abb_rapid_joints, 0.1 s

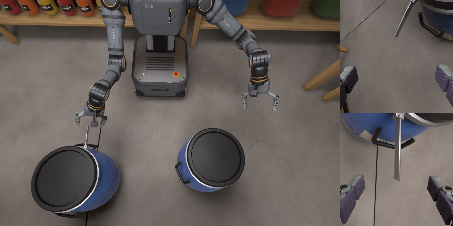R joints 36 2 91 -25 -106 -20, 612 -327 503, 29 -44 -85, 5 -88 47, 90. L joints 25 56 108 38 -92 -20, 570 465 602, 57 27 -77, -32 -79 -52, 106. Torso joints 230. Camera 891 33 1334, -38 3 -93, 1 100 3
T_ROB_R: MoveAbsJ [35.9,2.0,91.0,-25.2,-106.3,-19.5], vmax, fine, tool0;
T_ROB_R: g_MoveTo 90.3;
T_ROB_L: MoveAbsJ [24.5,55.5,108.3,38.3,-92.4,-19.9], vmax, fine, tool0;
T_ROB_L: g_MoveTo 105.8;
Set_torso [230.2];

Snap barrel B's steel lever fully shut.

T_ROB_R: MoveAbsJ [35.8,2.6,90.3,-24.3,-105.6,-19.0], vmax, fine, tool0;
